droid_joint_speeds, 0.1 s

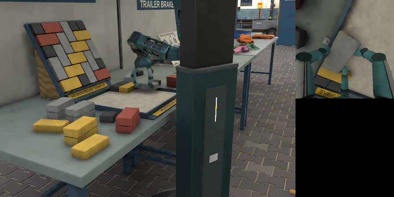R joints -33 -16 124 -44 -106 -98, 287 43 52, 2 -2 -100, -48 88 -3, 65, tips 0 -52 152, 31 18 150, -30 18 150. Torso joints 787. Base. Camera -945 791 414, 81 -50 -29, -53 -85 -2

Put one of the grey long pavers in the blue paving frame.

[0.03, 0.04, -0.13, 0.02, 0.09, 0.04, 0.67, 0.000, 0.000, 0.000, 0.000, 0.000, 0.000, 0.000, 0.000, 0.000, 0.000, 0.000, 0.000, 0.00]
